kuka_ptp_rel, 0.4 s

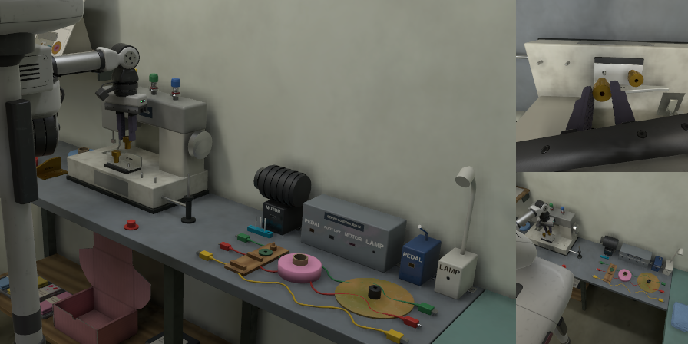R joints -74 95 86 89 85 93 150, 729 268 181, 1 -2 -100, -24 97 -2, 24. Torso joints 605. Base. Camera -464 -1099 708, 75 57 -33, 61 -79 5

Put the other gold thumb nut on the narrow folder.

PTP_REL {A1 -0.04, A2 -0.13, A3 0.16, A4 -0.27, A5 0.14, A6 -0.15, A7 -0.40}
GRIP(1.5)
